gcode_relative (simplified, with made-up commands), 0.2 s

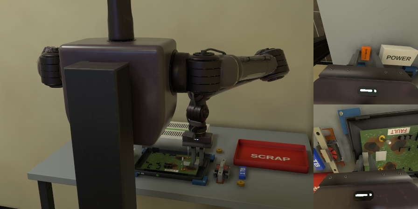R 381 -157 870, 0 0 -100, 1 100 0, 15. L 311 144 858, 0 0 -100, 100 -1 0, 38. Base. Camera -855 -374 1503, 91 28 -30, 28 -96 -3

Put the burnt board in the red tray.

T1 G91 G1 X0.5 Y0.7 Z14.4 A0.0 B0.0 C0.0 S8.6
T2 G91 G1 X1.2 Y-0.1 Z17.4 A0.0 B0.0 C-0.2 S37.6
